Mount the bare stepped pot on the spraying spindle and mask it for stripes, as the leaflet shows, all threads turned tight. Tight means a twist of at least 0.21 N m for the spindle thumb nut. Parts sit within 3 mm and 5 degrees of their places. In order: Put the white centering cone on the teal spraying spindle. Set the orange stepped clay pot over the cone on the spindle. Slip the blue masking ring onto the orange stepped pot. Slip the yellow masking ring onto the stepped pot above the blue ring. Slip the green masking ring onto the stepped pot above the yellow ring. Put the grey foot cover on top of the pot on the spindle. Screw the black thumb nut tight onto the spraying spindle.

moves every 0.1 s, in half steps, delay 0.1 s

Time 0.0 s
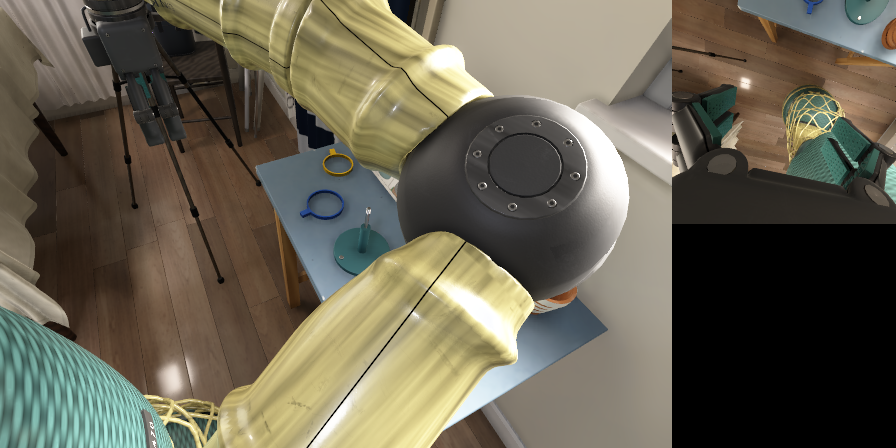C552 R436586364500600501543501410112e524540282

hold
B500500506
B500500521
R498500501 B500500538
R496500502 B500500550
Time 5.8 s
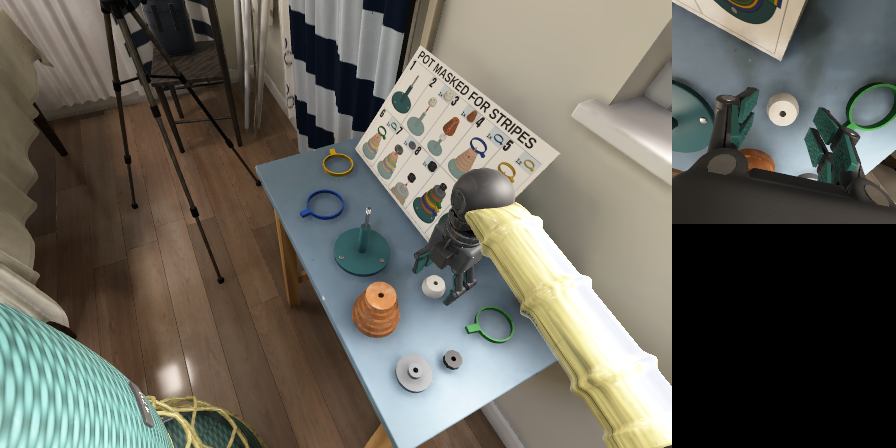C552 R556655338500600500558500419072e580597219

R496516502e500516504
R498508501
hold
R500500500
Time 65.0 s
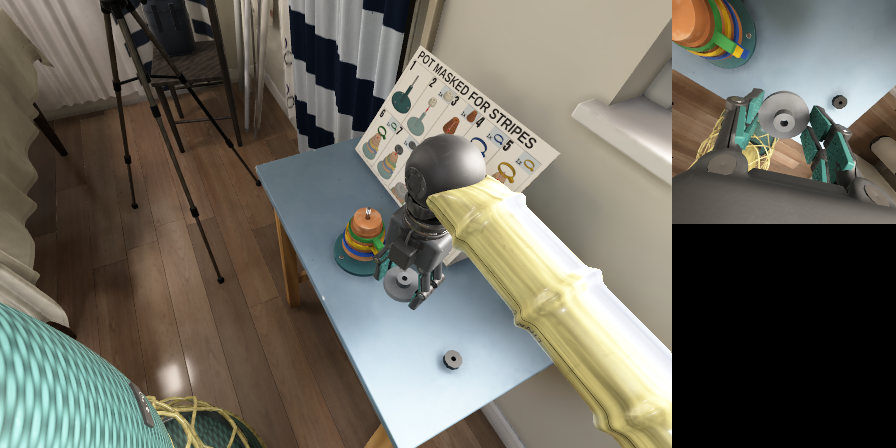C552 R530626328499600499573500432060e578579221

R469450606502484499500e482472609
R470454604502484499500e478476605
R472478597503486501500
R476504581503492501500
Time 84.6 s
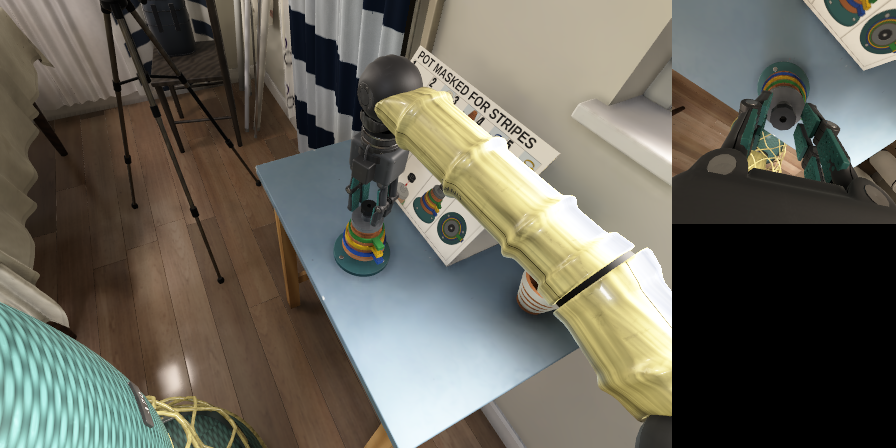C552 R520626359500600500580500440033e571576250

hold
hold
hold
hold
R502500499500530500500e501500497
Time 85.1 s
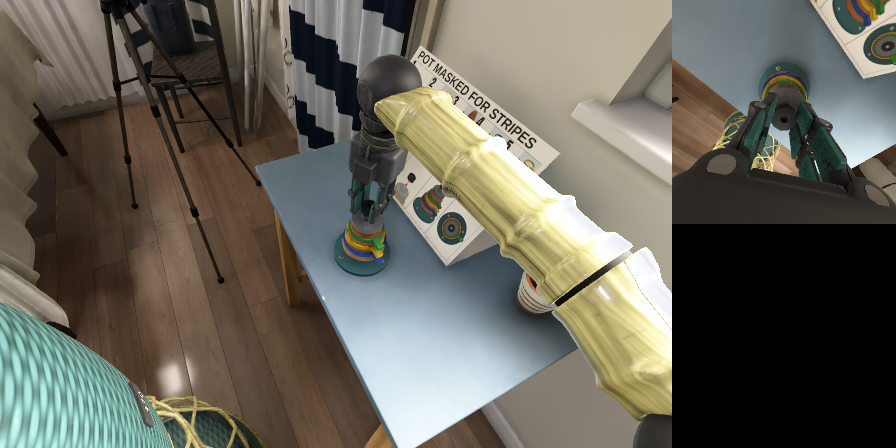C552 R520626359500600500581500441028e572576250

R502500499500562500500
R502500499500584500500
R502500499499596498500e497482497
R502500499499602498500
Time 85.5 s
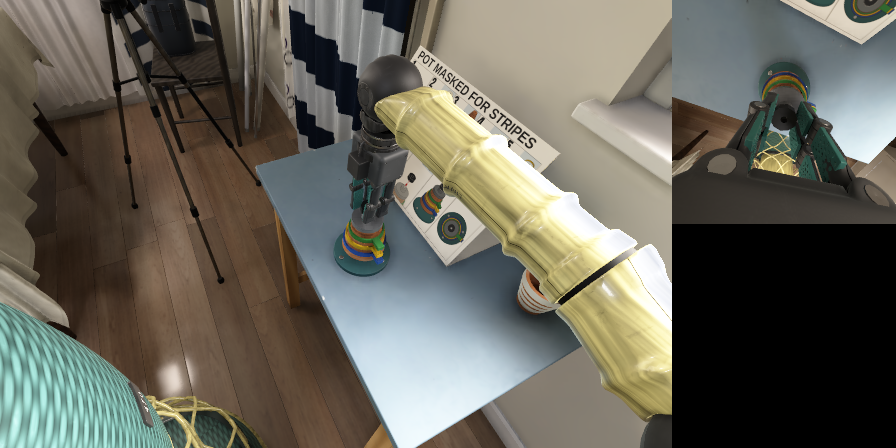C552 R520626359500600500535500407028e571573250

R501500497499604498500
R501500497499604498500
R501500497497604499500e495476498
R501500497497602499500
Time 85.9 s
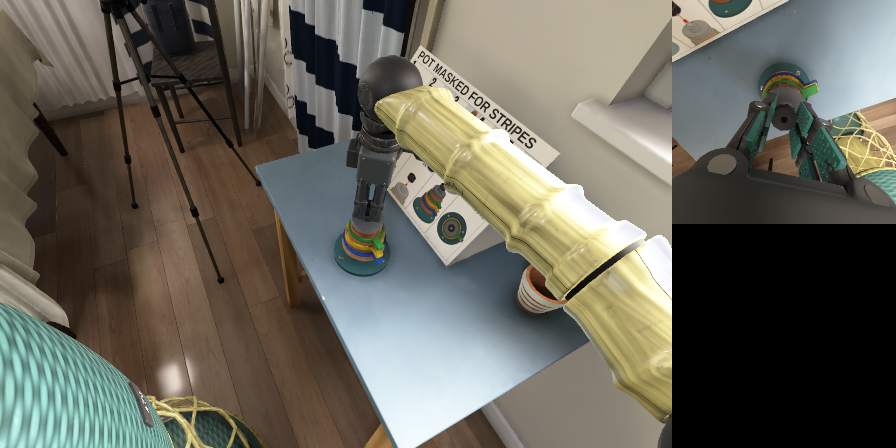C552 R520626359500600501468501405028e570569249

R501500497497602499500
R501500497497604499500e491472500
R501500497497604499500
R501500497497602499500
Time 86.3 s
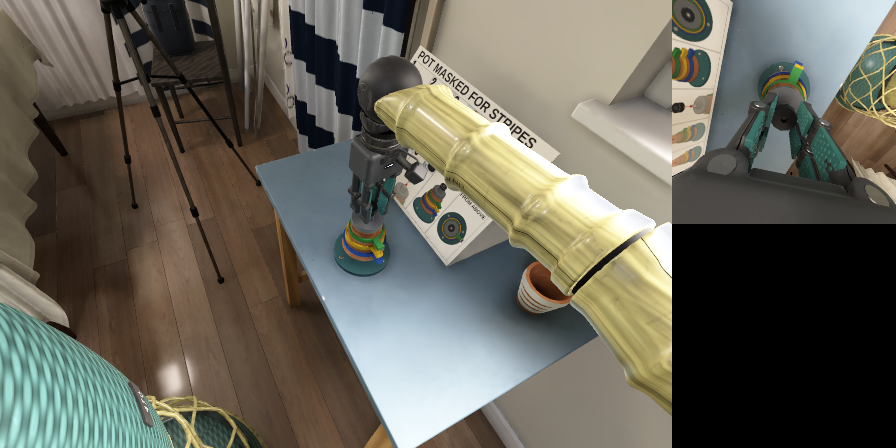C552 R520626359500600501411500455028e569563248

R501500497496602500500e489470501
R501500497496602500500
R499500498497604499500
R499500498497604499500e487466500
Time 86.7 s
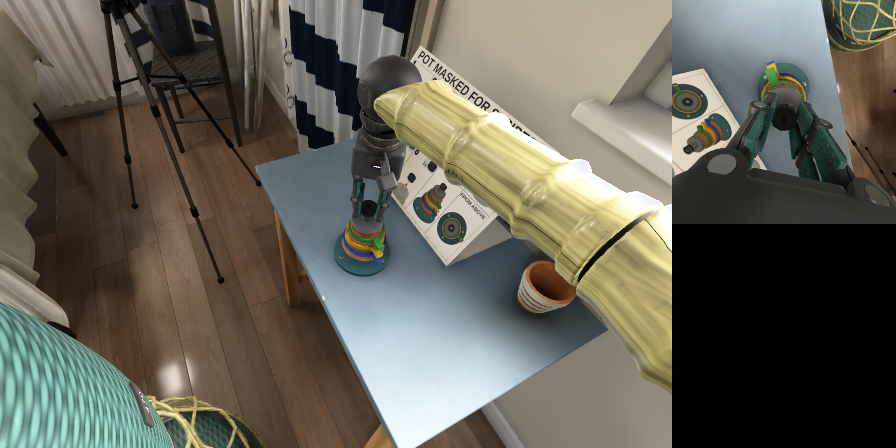C552 R520626359500600501405500530028e566557248

R499500498497602499500
R499500498497604499500
R499500498497606499500e483464501
R499500498497606499500
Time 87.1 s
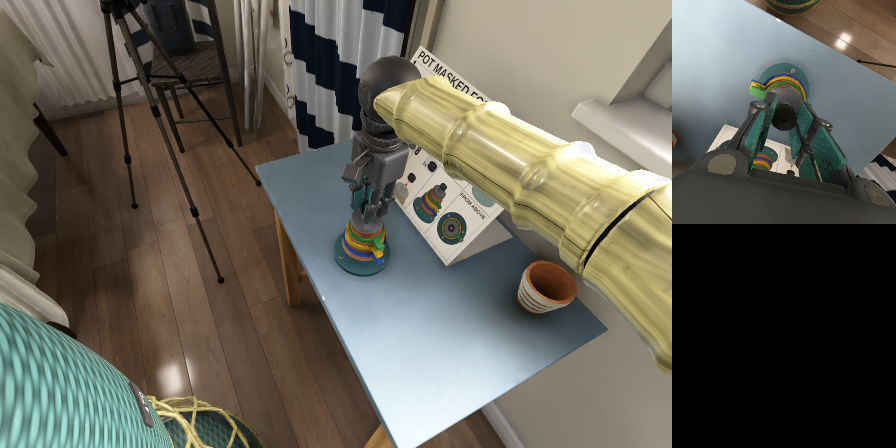C552 R520626359500600501454499589028e563549248

R499500498497608499500
R499500498497608499500
R499500498497608499500e474458505
R497500499496602500500
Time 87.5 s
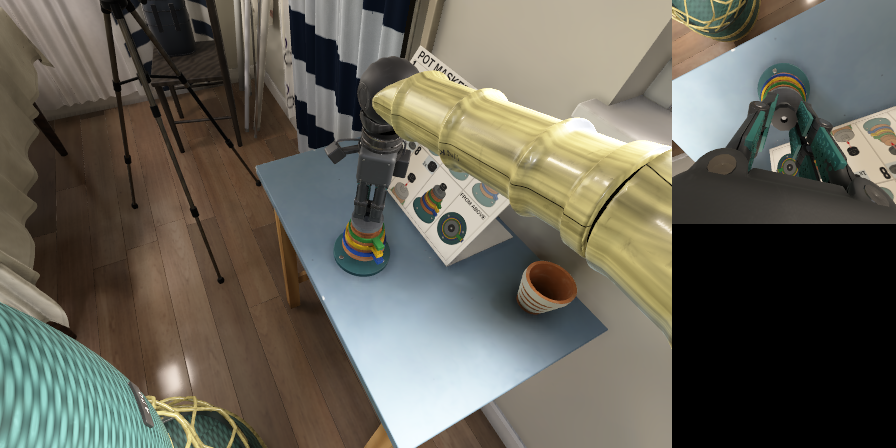C552 R520626359500600501533499594028e558540248

R497500499496588502500
R497500499496566502500
R499500498498534501500
R499500498498510501500
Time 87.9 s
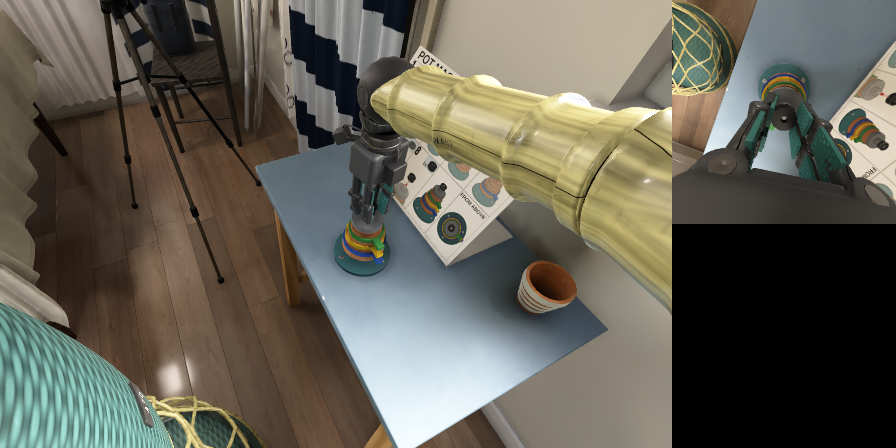C552 R520626359500600501580499560028e553532248

hold
hold
R497500499498496501513
R497500499498490501500
R500498500498468501500
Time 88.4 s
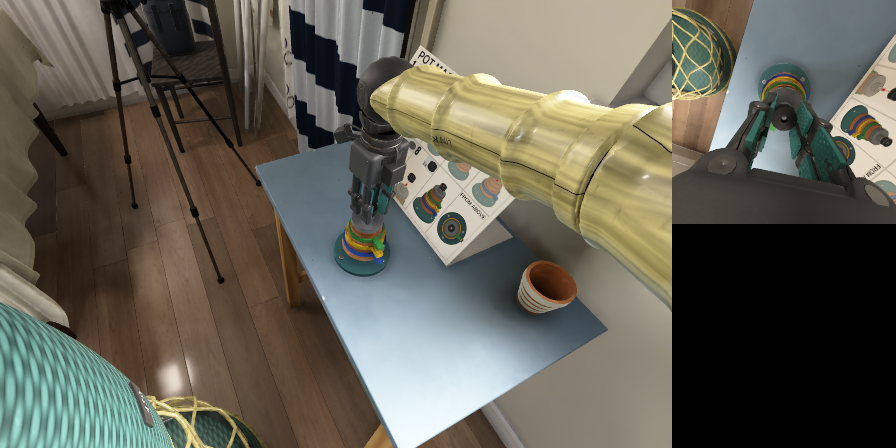C552 R520626359500600501581499559029e553531249

R501498502498440501500e523532498
R500500500500416500500
R500502500501402502500
R500500500501396502500
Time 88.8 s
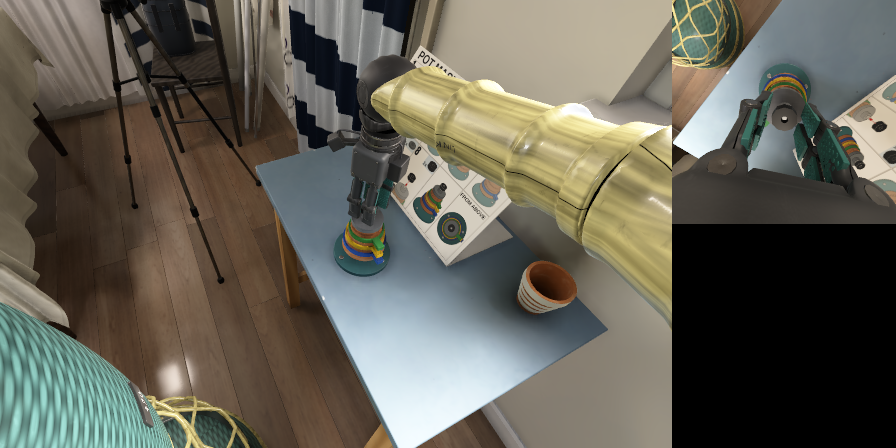C552 R520626359500600500550500587041e557537248

R500500500500394500500
R500502500500394500500e523546498
R500500500501394502500
R500500500501396502500
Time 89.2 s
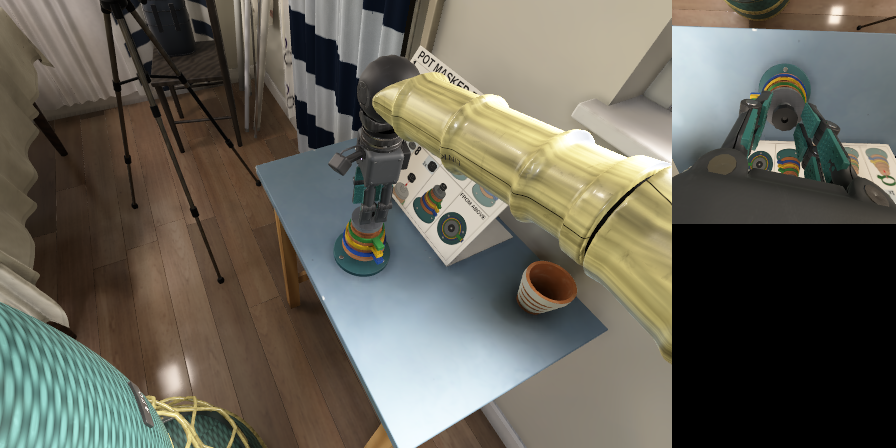C552 R520626359500600500471500596041e562546248

R498500501500396500500
R498500501502396499500
R500500500501398502500e515536500
R500500500501400502500
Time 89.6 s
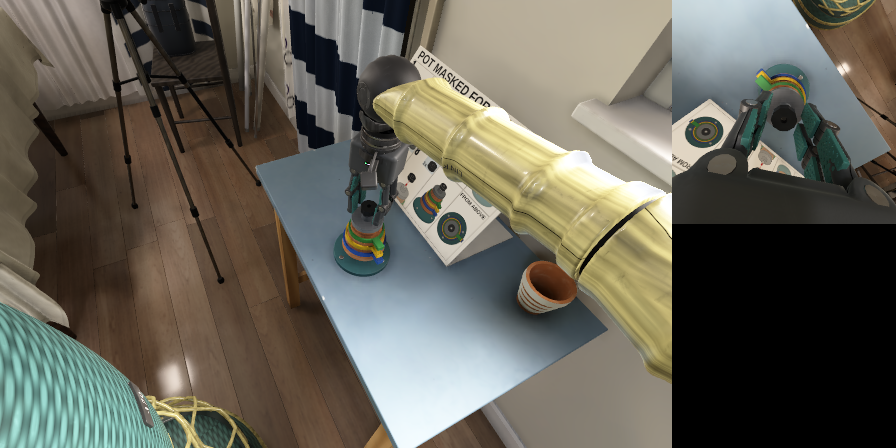C552 R520626359500600500407500537041e566556248

R500502500500400500500e512536503
R498502501500400500500
R500500500500400500500
R500500500501400502500
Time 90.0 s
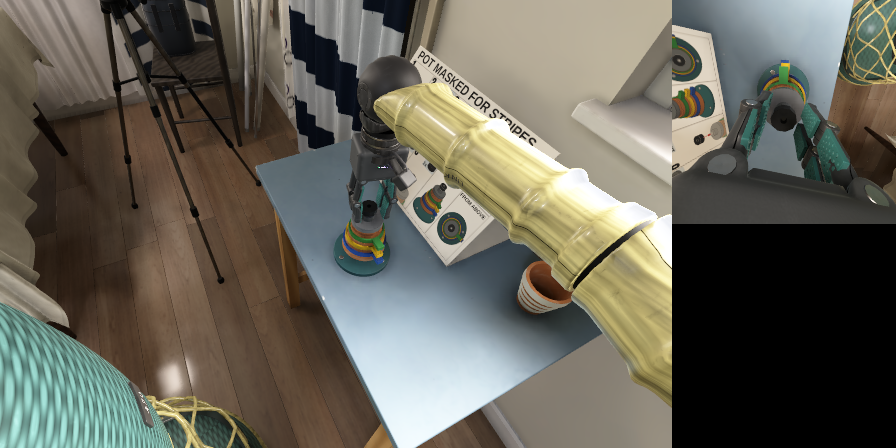C552 R520626359500600500404500471041e568562248

R500500500501400502500e509528500
R500500500500400500500
R500500500500400500500e506526504
R498500501500398500500
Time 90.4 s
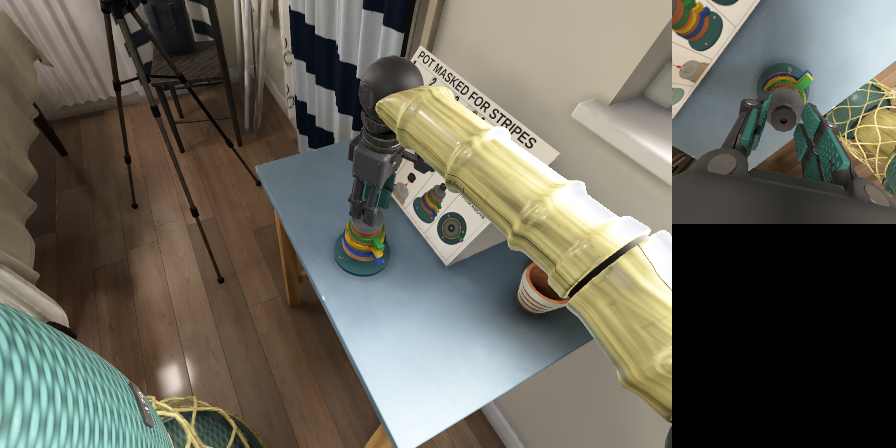C552 R520626359500600500452500412041e570567249

R498502501501400502500
R498500501501400502500e506528504
R500500500500400500500
R500500500500404500500
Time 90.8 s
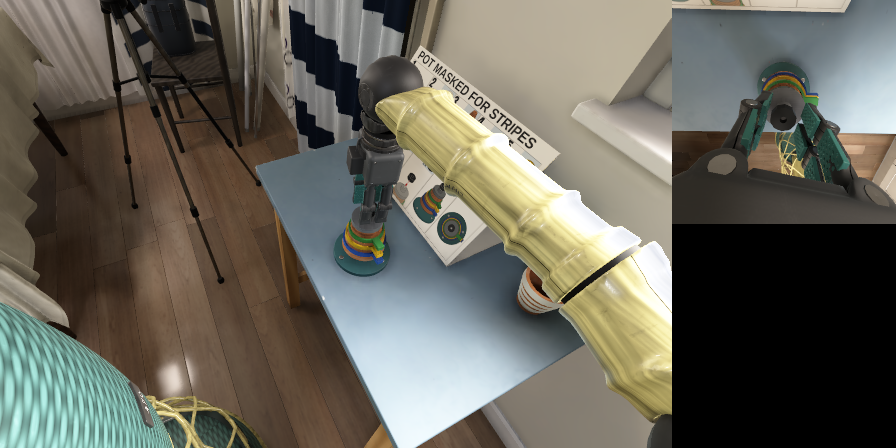C552 R520626359500600500527500404041e571573249

R497500499500416500500
R498500501500438500477e503516501
R500500500500468500500
R500500500
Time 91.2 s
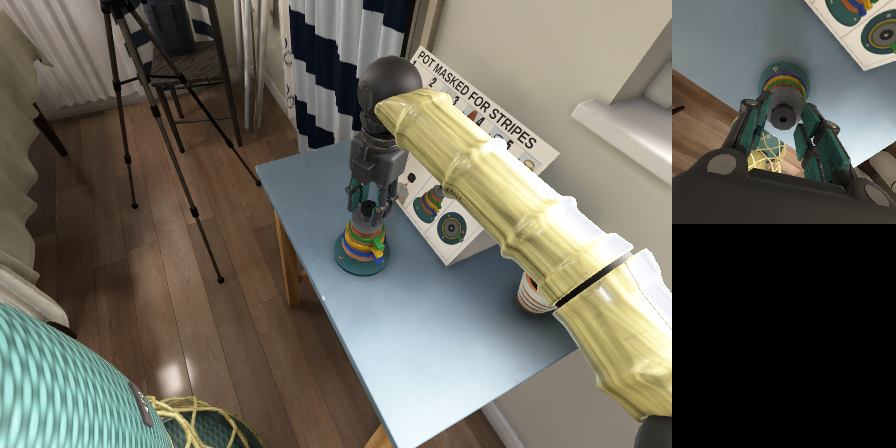C552 R520626359500600500580500440033e572577250

R502498499500500500500
hold
hold
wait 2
R502498499500530500500
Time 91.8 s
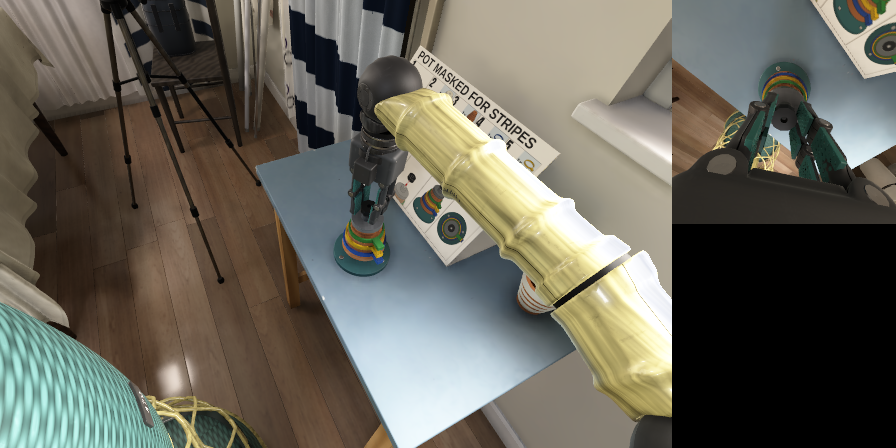C552 R520626359500600500581500441028e572577250

R502500499499562498500
R502500499499584498500e498484496
R502500499499596498500
R502500499499602498500
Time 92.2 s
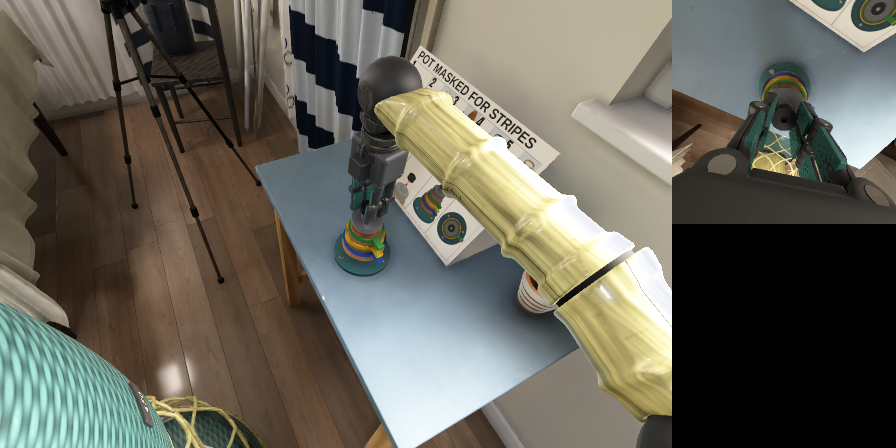C552 R520626359500600500552501415028e571575250

R502500499499604498500e495478498
R501500497497604499500
R501500497497602499500
R501500497497602499500
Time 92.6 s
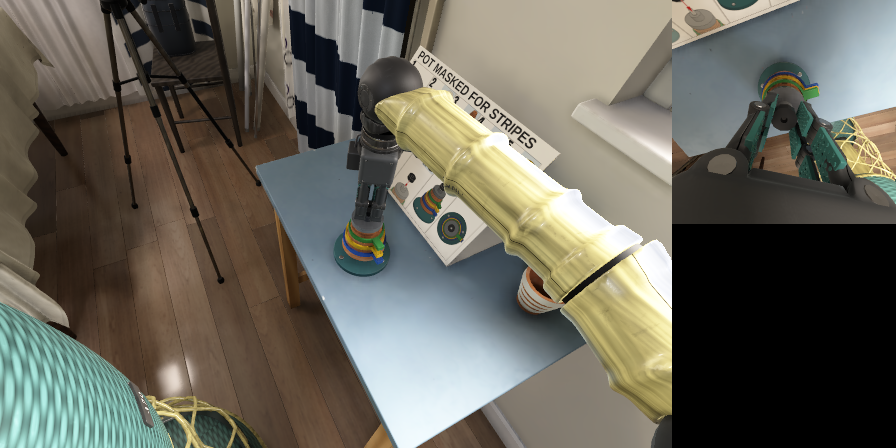C552 R520626359499600501478501403028e571570249

R501500497497604499500e492474502
R501500497497604499500
R501500497496604500500
R501500497496602500500e490472502
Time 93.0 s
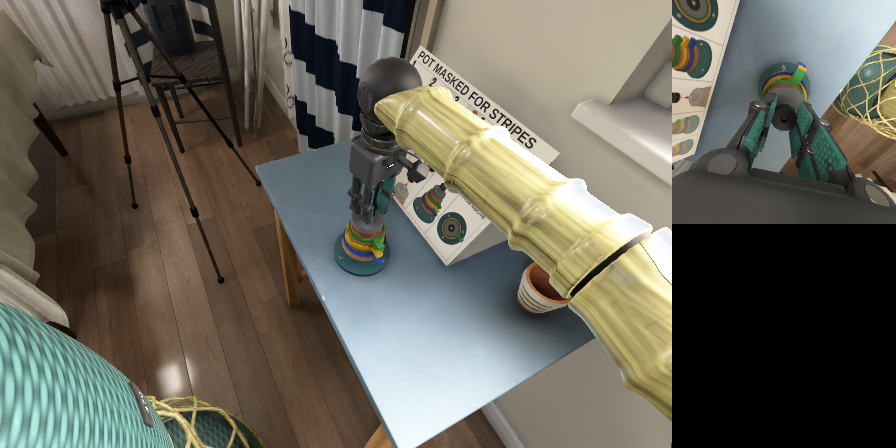C552 R520626359500600502416501446028e569564248

R501500497497602499500
R501500497498604501500
R499500498498604501500e488468499
R499500498497602499500
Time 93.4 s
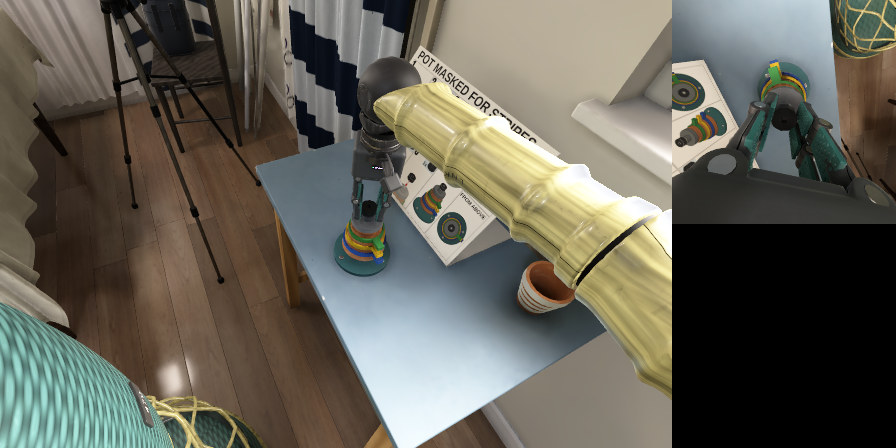C552 R520626359500600501402500521028e567557248

R499498498498602501500
R499498498498604501500e485466500
R499498498497606499500
R499498498497608499500e482464504
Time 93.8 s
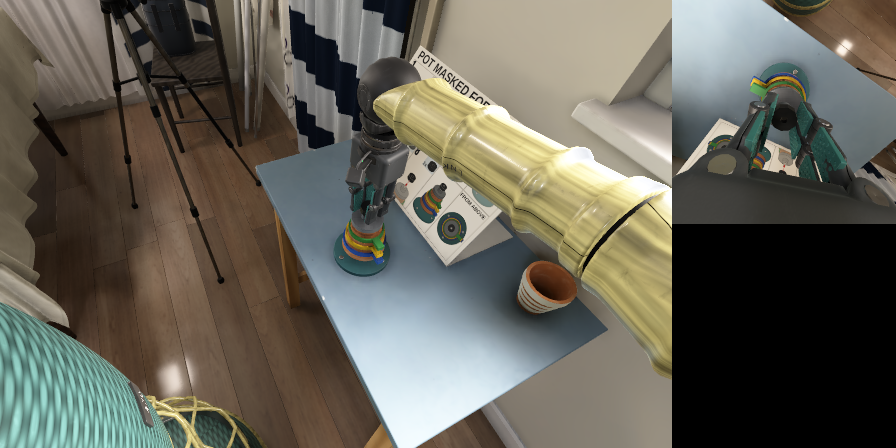C552 R520626359500600501445499583028e564550248

R499498498498608501500
R499498498498606501500
R497498499496608500500
R497498499496602500500
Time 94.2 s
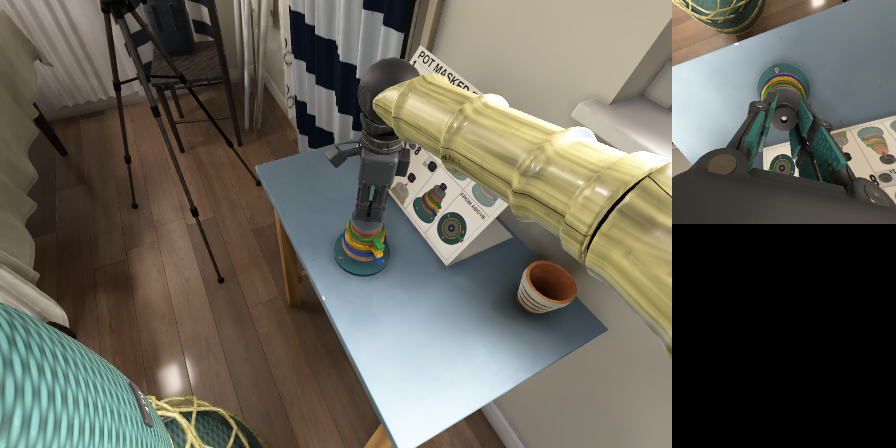C552 R520626359500600501523499597028e559541248

R497498499497588499500e477464506
R497498499498566501500
R499498498498534501500
R499498498498510501500
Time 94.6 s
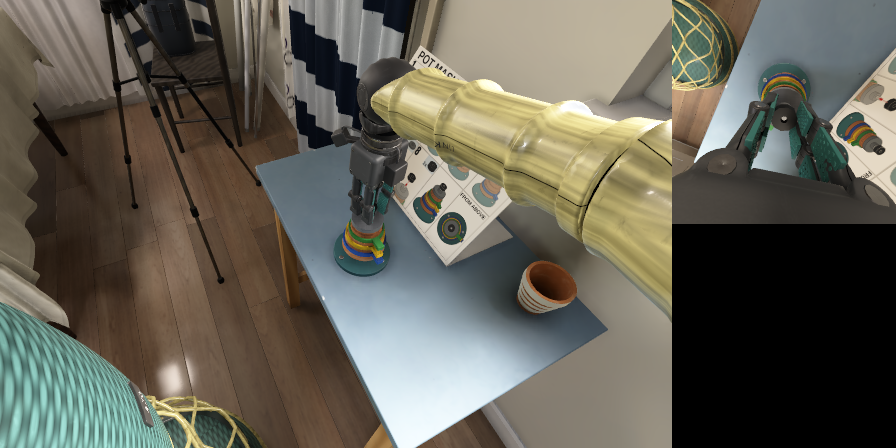C552 R520626359500600501578499562028e554533248

hold
hold
R497498499498498501513
R497498499498492501500
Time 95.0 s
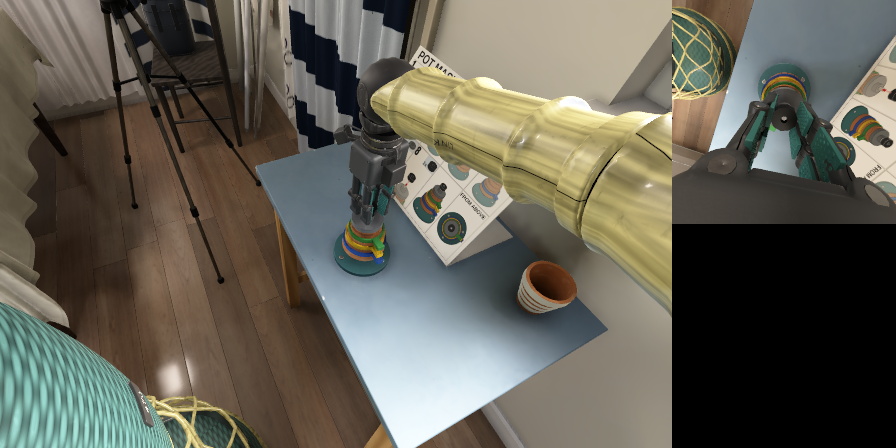C552 R520626359500600501581499559028e554533249

R500498500498468501500
R501500502498440501500
R500502500501416502500
R500500500501402502500
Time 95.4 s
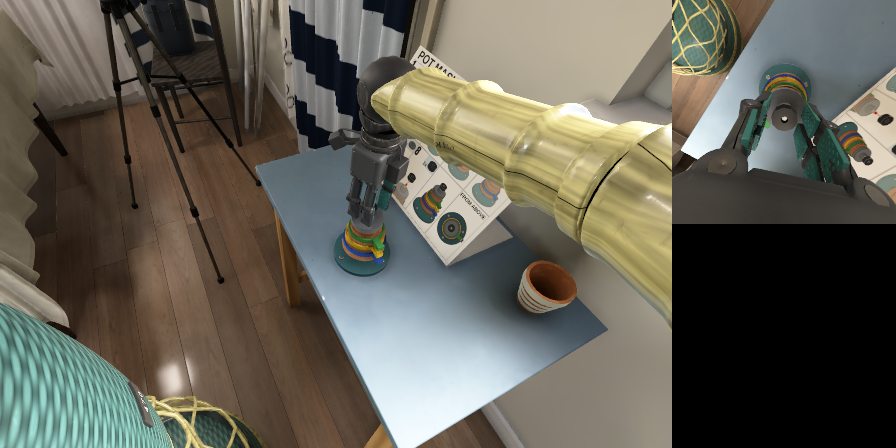C552 R520626359500600500558500582041e556535249

R500500500500396500500e525546497
R500500500500394500500
R500502500501394502500
R500500500501394502500
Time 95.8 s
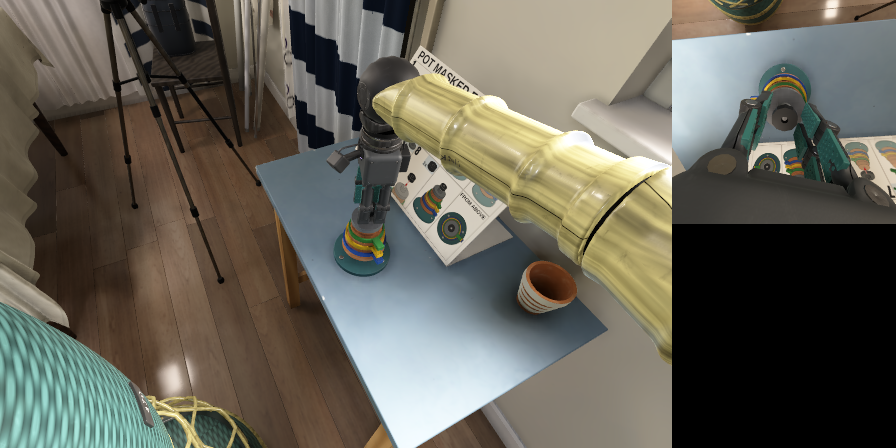C552 R520626359500600500481500598041e561545248

R500500500502394499500e520540500
R498500501502394499500
R498502501501396502500
R500500500500400500500
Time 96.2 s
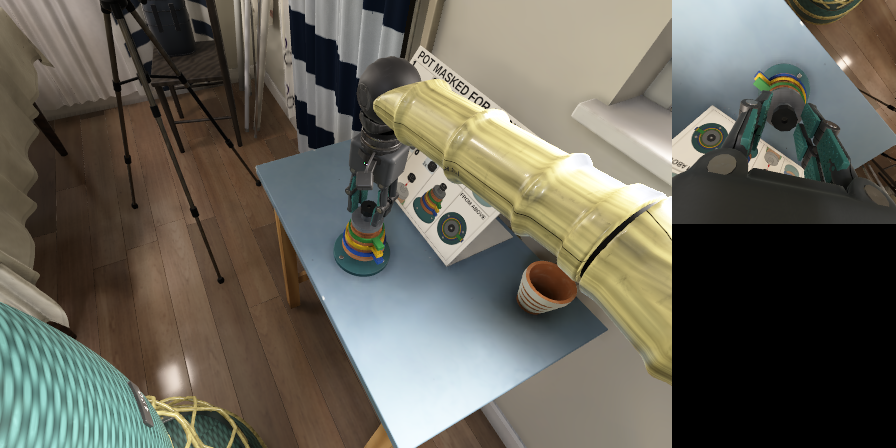C552 R520626359500600500416500554041e565553248

R500500500500400500500e512534501
R499500498501400502500
R500502500501400502500
R500500500500398500500
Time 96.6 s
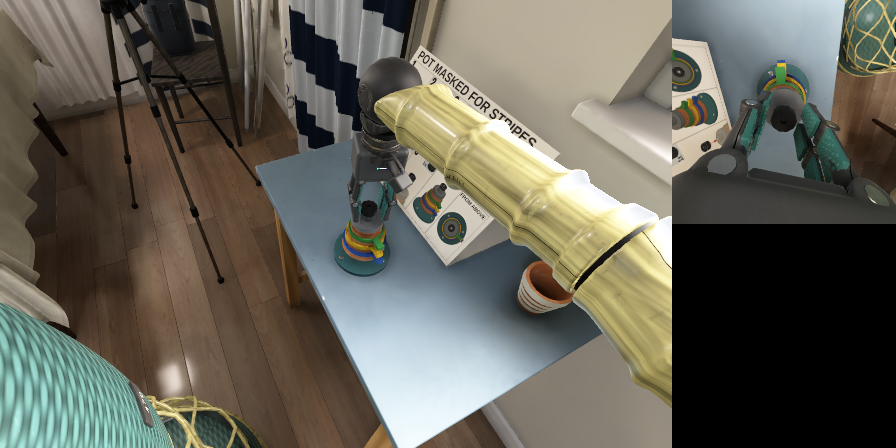C552 R520626359500600501402500480041e568561248

R498500501500398500500e509532505
R500500500500400500500
R500500500501400502500
R498500501500400500500
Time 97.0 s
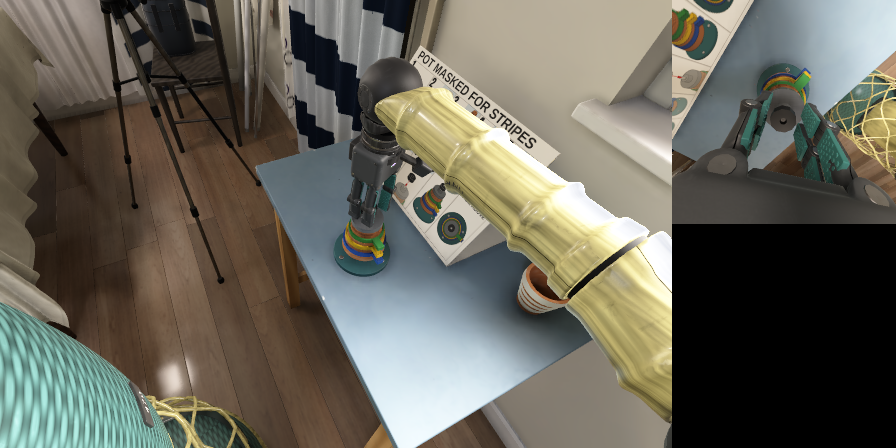C552 R520626359500600500444500417041e570567249

R498500501500400500500e505528506
R498500501500400500500
R500500500501400502500
R500500500501398502500
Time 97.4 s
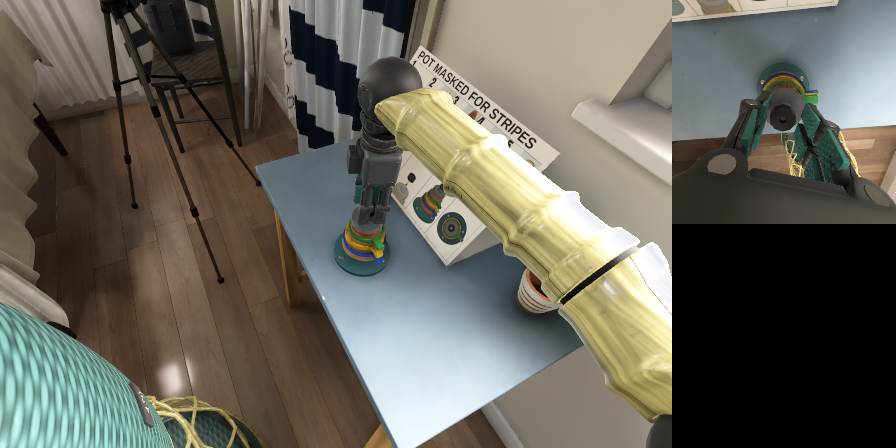C552 R520626359500600500527500404041e571573249

R500500500500404500500e502520505
R500502500500418500500
R498500501500438500477
R498498501500468500500
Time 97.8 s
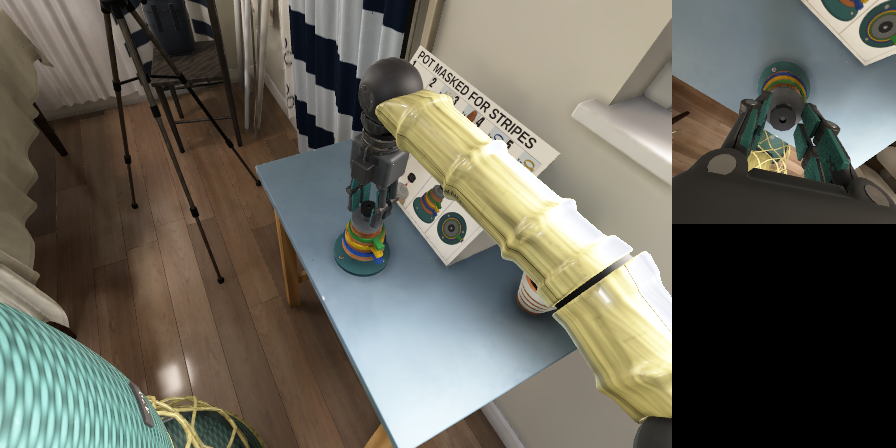C552 R520626359500600500578500438039e572577250

R498500501500490500500
hold
hold
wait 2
R502500499500530500500e500500500
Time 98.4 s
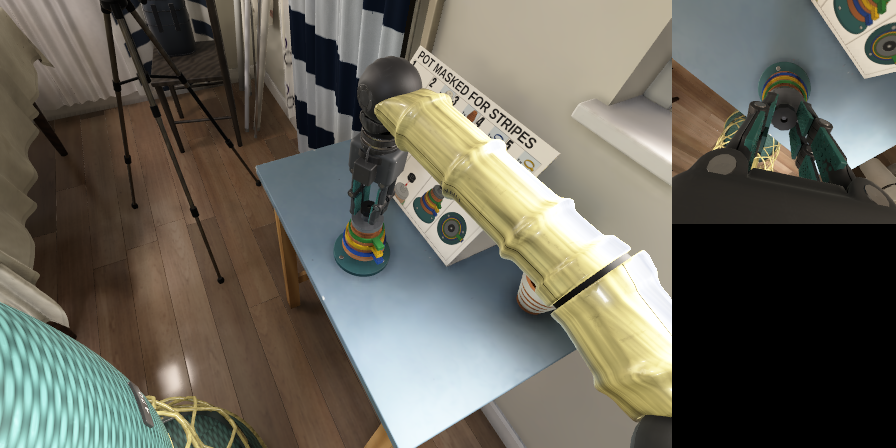C552 R520626359500600500581500441028e572577250

R502500499499562498500
R502500499499584498500
R502500499499596498500e497482497
R502500499499602498500
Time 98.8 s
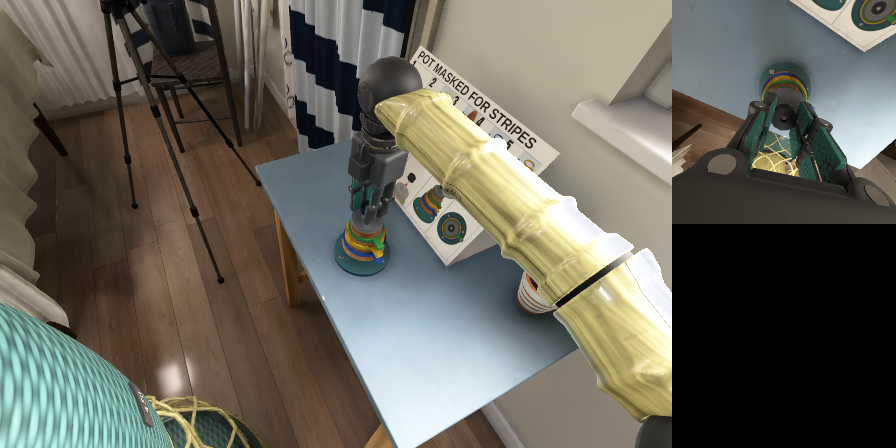C552 R520626359499600501544501410028e571574249

R502500499497602499500
R502500499497604499500
R501500497497604499500e494476501
R501500497497602499500
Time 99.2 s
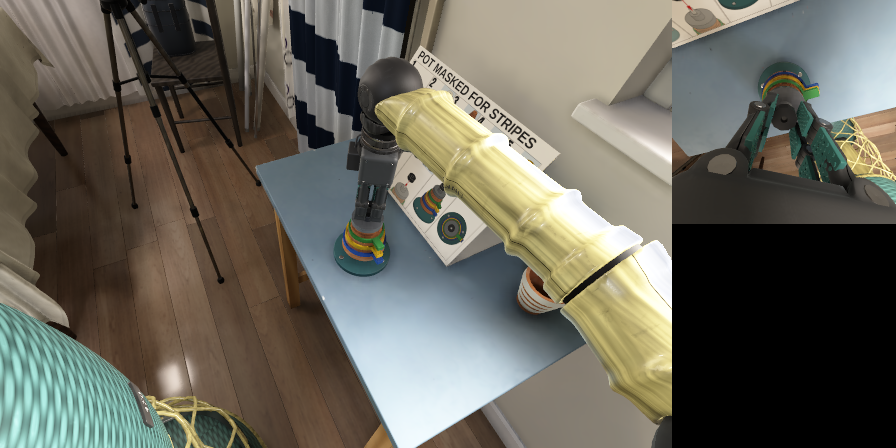C552 R520626359499600501468501405028e570569248

R501500497497602499500
R501500497496604500500e492474502
R501500497496604500500
R501500497496602500500
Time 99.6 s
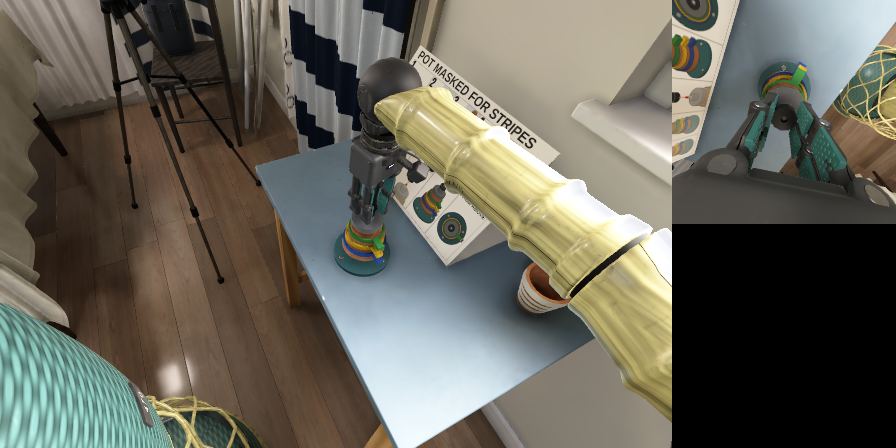C552 R520626359500600502416501446028e569565248

R501500497497602499500e489470501
R501500497497604499500
R501500497497604499500
R499500498497602499500e488468499
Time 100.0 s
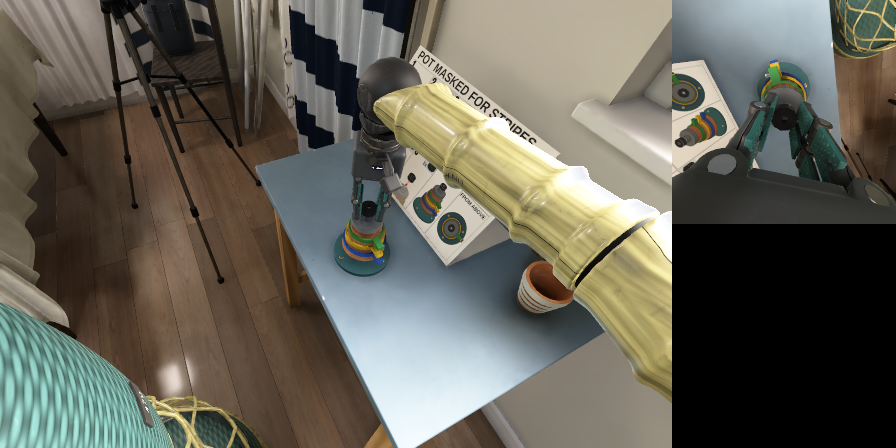C552 R520626359500600501402500521028e567558248

R499500498497602499500
R499500498497604499500
R499500498497606499500e485464500
R499500498497608499500
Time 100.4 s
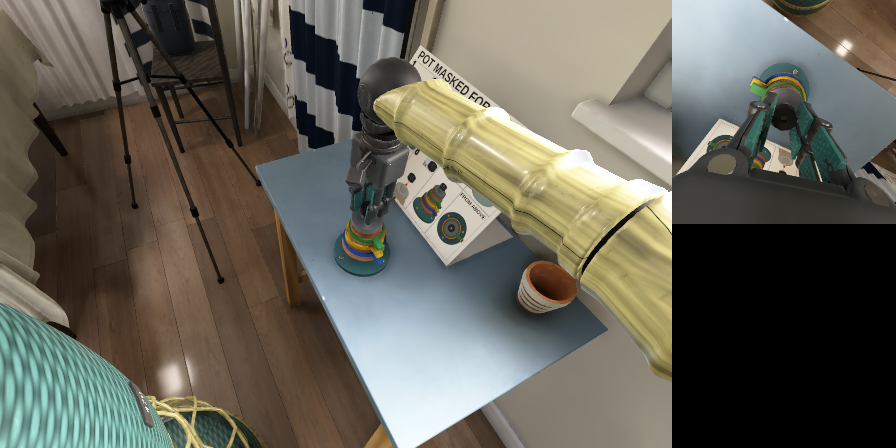C552 R520626359500600501454499589028e563549248

R499500498497608499500
R497500499497608499500
R497500499496608500500e477460506
R497500499496602502500
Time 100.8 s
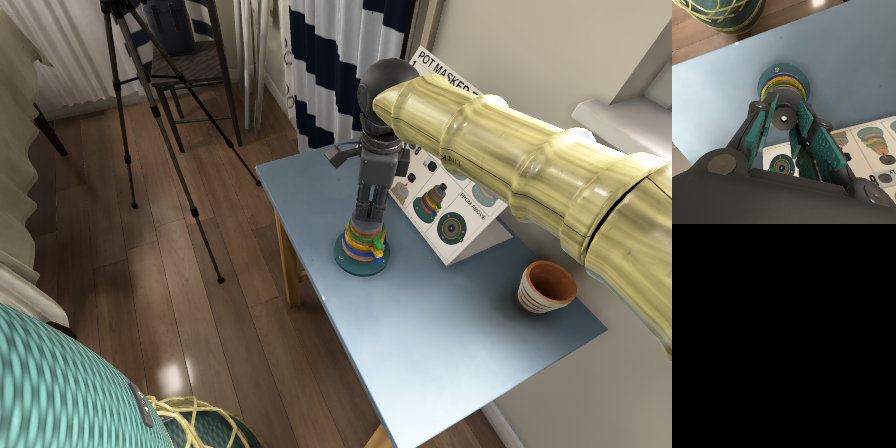C552 R520626359500600501533499594028e558540248

R497500499496588502500
R497500499497568499500
R497500499498536501500
R497500499498510501500
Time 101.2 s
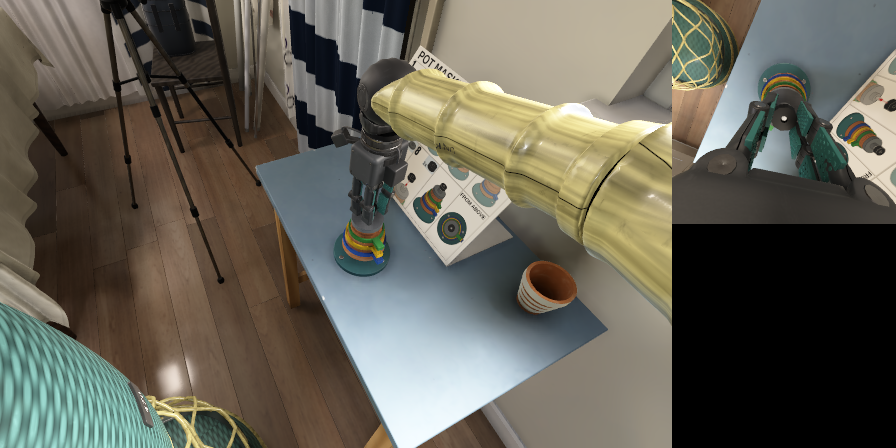C552 R520626359500600501580499560028e554533249

hold
hold
R497500499498498501513
R497500499498492501500
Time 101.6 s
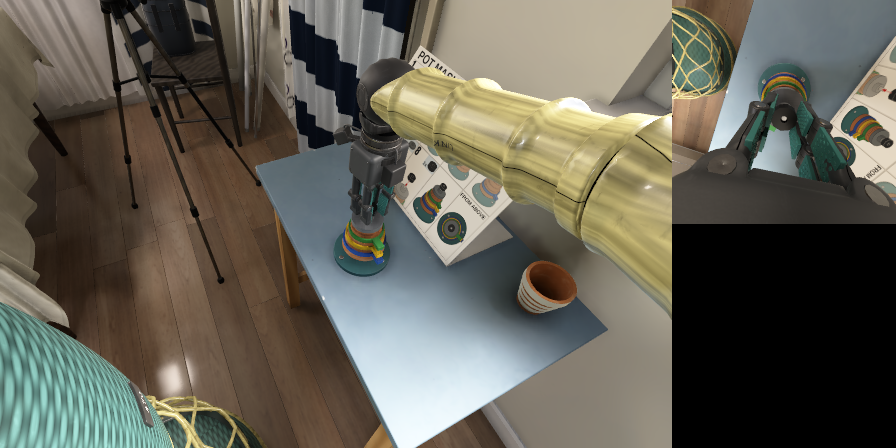C552 R520626359500600501581499559028e554533249

R500500500498468501500
R501500502500440500500e521532497
R500500500501418502500
R500500500501402502500
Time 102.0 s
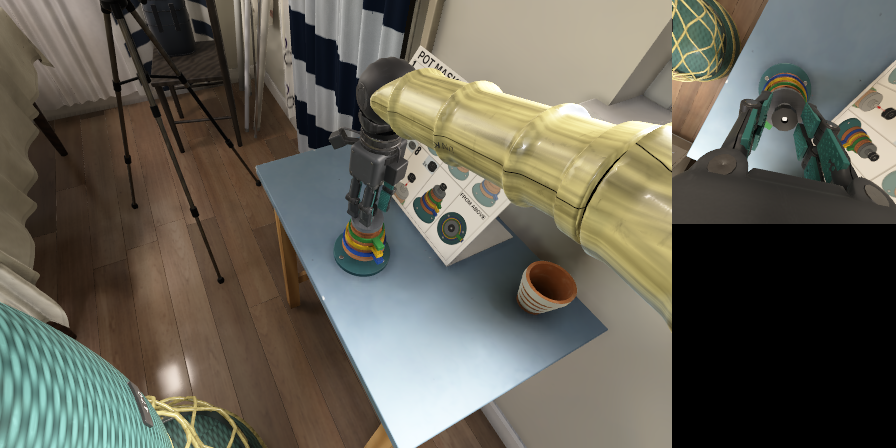C552 R520626359500600500557500582041e558539248

R500500500500396500500
R498502501500396500500e523544498
R500500500501394502500
R502500499501394502500
